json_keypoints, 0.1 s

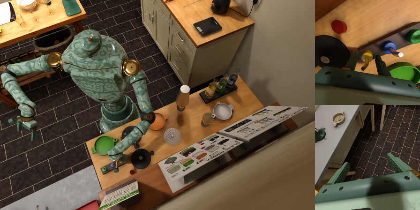R 478 -399 201, 58 -27 -77, -41 -91 1, 110. L 548 198 42, 0 1 -100, -10 -99 -1, 48. Base. Camera 790 476 1444, -44 -5 -90, -11 99 0
{"right": {"points": [408.9, -366.3, 293.3, 505.0, -339.8, 200.1, 451.5, -458.3, 201.9]}, "left": {"points": [548.3, 196.6, 162.4, 544.4, 164.3, 41.9, 551.4, 232.3, 42.9]}, "base": [0.0, 0.0, 0.000]}

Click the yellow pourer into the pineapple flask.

{"right": {"points": [408.9, -366.2, 293.3, 504.9, -339.7, 200.1, 451.5, -458.2, 201.9]}, "left": {"points": [548.8, 196.5, 161.9, 546.7, 184.1, 41.7, 549.9, 212.4, 42.1]}, "base": [0.0, -0.2, 0.000]}
